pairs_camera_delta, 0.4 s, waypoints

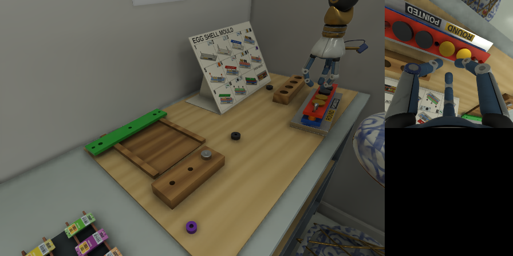R 425 -151 725, 4 83 55, -71 42 -57, 27, tips 0 -22 146, 19 11 147, -18 11 146. Base. Camera 425, -5 -83 -55

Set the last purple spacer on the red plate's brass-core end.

position x=+0 y=+0 z=+0 grip=+1 thumb thumb_x=+0 thumb_y=+0 thumb_z=+0 index index_x=+0 index_y=+0 index_z=+0 middle middle_x=+0 middle_y=+0 middle_z=+0 | base forward=+0 left=+95 turn_left=+0.0
